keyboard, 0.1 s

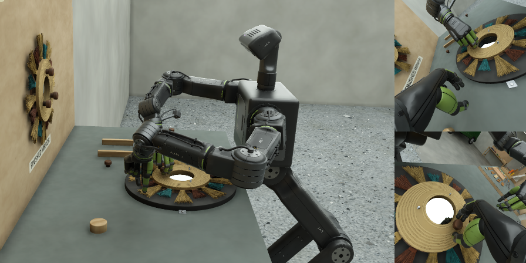R -81 677 1630, 0 100 0, 46 0 -89, 34, tips 14 22 124, 24 71 125, 6 71 125, -10 40 66, -21 39 60. L -130 637 1395, 0 100 0, 32 0 -95, 34, tips 15 -22 125, 24 -71 125, 6 -71 125, -10 -40 66, -21 -39 60. Base. Camera 1580, 2 31 95, 100 -6 0

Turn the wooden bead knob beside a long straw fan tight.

R> q12
